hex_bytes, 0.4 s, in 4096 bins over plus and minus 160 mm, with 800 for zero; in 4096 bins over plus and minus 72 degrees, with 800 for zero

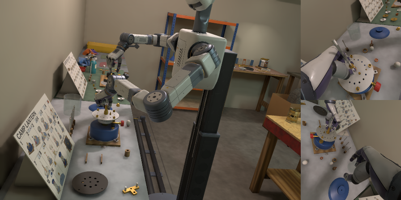R -166 405 1592, 0 100 0, -60 0 -80, 27, tips 15 18 124, 15 76 125, 6 44 75, -10 40 67, -21 39 60. L -156 536 1313, 18 94 29, 88 -2 -48, 2, tips 16 -35 124, 16 -59 125, 7 -44 65, -9 -41 58, -21 -40 52. Base. Camera 1538, 5 33 94, 99 -15 0

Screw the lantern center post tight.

800800800800800800B6F8008008008008008008008008008008008008008008008037EA8056977E9BC5FFF8008008008008008008027F27E87FA7DC7E57F67F07F1800800800
